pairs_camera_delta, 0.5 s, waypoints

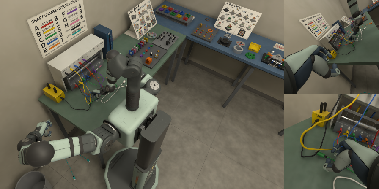R -381 40 1468, -40 81 43, -73 -57 38, 14, tips 14 21 91, 14 57 92, 5 37 62, -8 34 55. L -518 197 1069, 13 28 95, 12 95 -30, 14, tips 14 -21 90, 14 -58 91, 6 -37 62, -8 -34 55. Base. Camera 2106, 8 -61 -79

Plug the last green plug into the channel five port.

R: position x=-2 y=+14 z=+22 rotation rx=-0.6 ry=-3.1 rz=-2.8 grip=+1 thumb thumb_x=+0 thumb_y=+0 thumb_z=+0 index index_x=+0 index_y=+0 index_z=+0 middle middle_x=+0 middle_y=+0 middle_z=+0 ring ring_x=+0 ring_y=+0 ring_z=+0 | L: position x=+0 y=+0 z=+0 grip=-1 thumb thumb_x=+0 thumb_y=+0 thumb_z=+0 index index_x=+0 index_y=-1 index_z=+0 middle middle_x=+0 middle_y=+1 middle_z=+0 ring ring_x=+0 ring_y=+0 ring_z=+0 | base forward=+0 left=+0 turn_left=+0.0
